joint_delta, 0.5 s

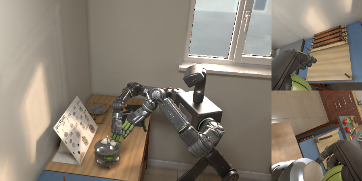R joints 90 40 -86 96 99 -53 -44, 528 -67 166, 34 1 -94, -2 100 0, 32, tips 15 15 124, 15 79 125, 6 44 66, -10 41 59, -21 41 54. L joints 115 41 -69 92 81 -103 47, 502 203 422, 0 0 -100, -100 0 0, 96, tips 15 12 123, 21 -106 124, 4 -106 125, -13 -107 122, -28 -104 102. Torso joints 396. Base. Camera 869 1217 1194, -30 -84 -45, -94 33 3

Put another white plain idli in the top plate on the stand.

R485503476502490532492485t500505500i500495500m500500500r500500500l500500500 L501499500499500500499500 B500500500
